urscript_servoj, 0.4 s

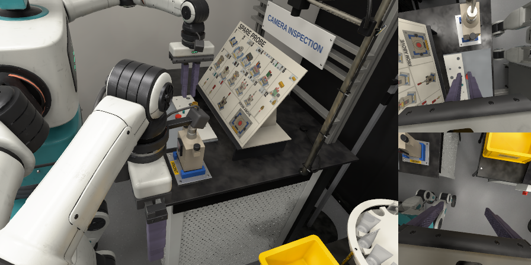R joints 108 97 -80 143 -68 109 -131, 230 -349 224, 0 0 -100, 0 -100 0, 128. L joints 98 29 -92 94 98 -92 -25, 470 107 177, 0 0 -100, -100 1 0, 19. Torso joints 357. Base. Camera 179 -633 653, 33 70 -63, 93 -35 9
servoj([1.8909, 1.6933, -1.3905, 2.4893, -1.1836, 1.8937, -2.2842]) # right
rq_move(0) # right
servoj([1.7176, 0.5001, -1.5972, 1.6456, 1.7032, -1.6029, -0.4300]) # left
rq_move(218) # left
set_torso([0.357])
set_base([0.000, 0.000, 0.0000])

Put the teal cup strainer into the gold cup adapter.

servoj([1.8958, 1.6898, -1.3895, 2.4869, -1.1794, 1.8988, -2.2819]) # right
servoj([1.6145, 0.6814, -1.6865, 1.6429, 1.5967, -1.4807, -0.6175]) # left
set_torso([0.356])
set_base([0.000, 0.000, 0.0001])
